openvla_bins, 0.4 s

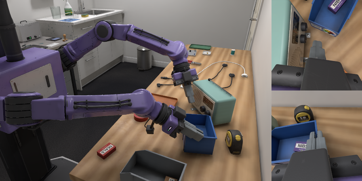R 201 143 660, 86 49 12, -15 47 -87, 5. L 230 39 847, 26 96 -7, -97 26 -3, 0. Camera 520, -1 -88 -47

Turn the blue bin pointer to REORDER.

128 128 128 128 128 128 93 127 118 124 128 128 128 0
